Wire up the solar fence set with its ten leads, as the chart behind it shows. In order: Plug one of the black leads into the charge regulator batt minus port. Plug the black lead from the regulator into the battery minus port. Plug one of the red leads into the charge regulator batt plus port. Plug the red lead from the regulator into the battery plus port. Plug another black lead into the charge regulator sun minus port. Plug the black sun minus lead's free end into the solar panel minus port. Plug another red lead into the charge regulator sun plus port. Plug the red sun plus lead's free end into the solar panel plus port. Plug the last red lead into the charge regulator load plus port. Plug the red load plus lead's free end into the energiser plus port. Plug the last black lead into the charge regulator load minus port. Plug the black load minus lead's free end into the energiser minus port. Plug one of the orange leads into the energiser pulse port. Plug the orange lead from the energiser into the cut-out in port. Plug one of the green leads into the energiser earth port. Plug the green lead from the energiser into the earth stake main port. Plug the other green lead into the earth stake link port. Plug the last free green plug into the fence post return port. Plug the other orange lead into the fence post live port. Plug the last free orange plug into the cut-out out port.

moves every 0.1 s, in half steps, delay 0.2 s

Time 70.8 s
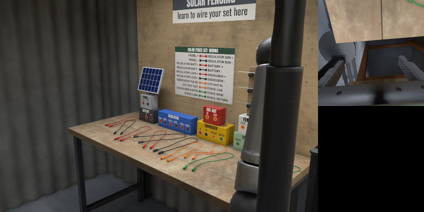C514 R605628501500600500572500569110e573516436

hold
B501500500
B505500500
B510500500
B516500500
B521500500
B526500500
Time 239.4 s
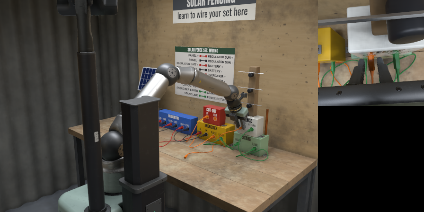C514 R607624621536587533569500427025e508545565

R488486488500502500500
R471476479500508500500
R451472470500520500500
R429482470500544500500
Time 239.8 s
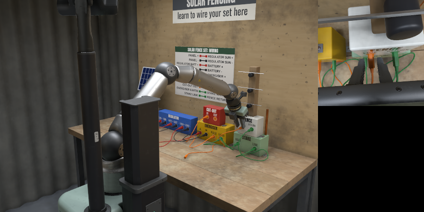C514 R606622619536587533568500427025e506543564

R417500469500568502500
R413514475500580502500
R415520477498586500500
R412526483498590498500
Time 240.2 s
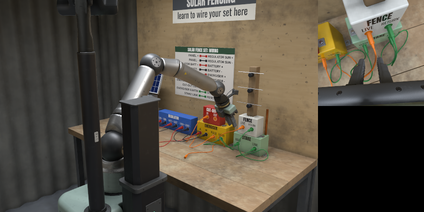C514 R592619613544587521542500409025e488534568

R410530487498594498500e391582597
R408534489498596500500e411596587
R408538493498598500500
R410542493498598500500
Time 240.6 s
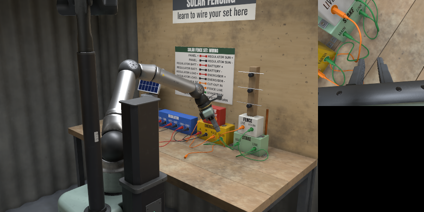C514 R572624608547587489476500403025e464545586

R410548495498596500500
R412552495498596500500
R414554497498596500500
R424554498498596502500
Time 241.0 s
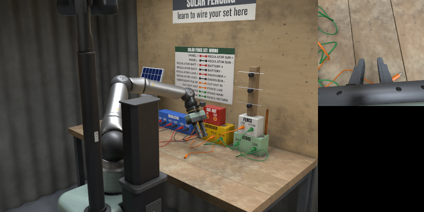C514 R552633606528587460417500444025e453563598

R436552500500594502500
R458544501500578502500e532542513
R478532501500554502500e528532509
R490520502500530502500e520514503
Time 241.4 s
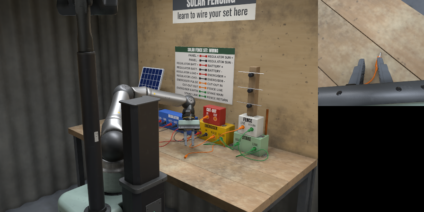C514 R535645606491587451402500520025e458577604

R496508500500512500500
hold
hold
R500526498500498502500
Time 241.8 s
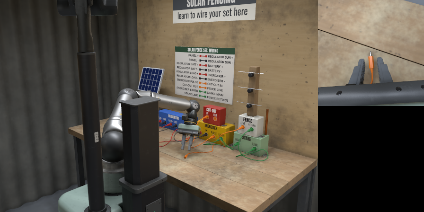C514 R533649606481587454408500539025e460579604

R500548496
R500542496500498500500
R500526498
R500512500
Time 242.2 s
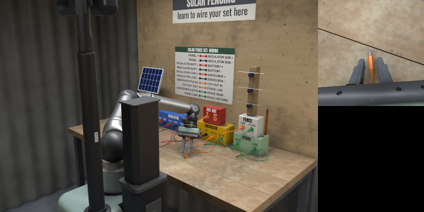C514 R533654605480586454408499538025e461581605

hold
hold
hold
R500500500500500500475
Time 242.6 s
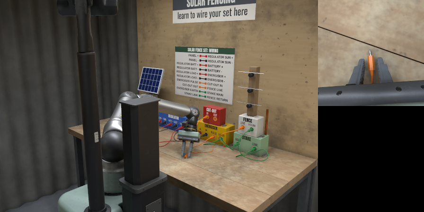C514 R533657605481587454407500537025e461583605

hold
hold
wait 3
R500492500
R502480502500498500500
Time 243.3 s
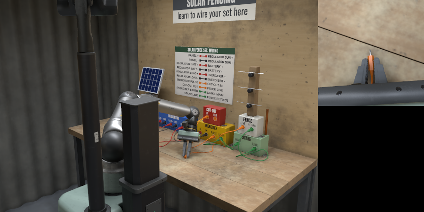C514 R533657605481587454407500537012e461583605

R504464506500484500500
R508450510500466500500
R515440519500440500500
R525436527500420500500e454464489
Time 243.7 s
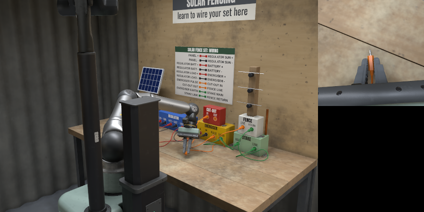C514 R533652606485587452404500529012e460580604

R529438533500410500500e450462486
R533442537500408500500
R537444541500408498500
R539448543500408500500
